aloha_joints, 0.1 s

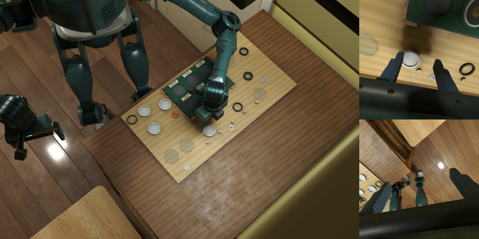R joints 105 40 -87 84 -79 104 -135, 510 -219 1095, 0 0 -100, 0 -100 0, 110. L joints 48 49 -45 92 64 -101 -125, 483 320 867, -1 0 -100, -43 90 0, 57. Torso joints 384. Base. Camera 981 52 2141, -38 12 -92, 27 96 1
[0.835, 0.854, -0.778, 1.614, 1.115, -1.769, -2.174, 0.52, 1.840, 0.695, -1.519, 1.461, -1.387, 1.814, -2.347, 1.00, 0.384, 0.000, 0.000, 0.000]

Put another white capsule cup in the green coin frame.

[0.873, 0.785, -0.806, 1.501, 1.071, -1.740, -2.216, 0.52, 1.840, 0.695, -1.518, 1.462, -1.386, 1.814, -2.347, 1.00, 0.384, 0.000, 0.000, 0.000]
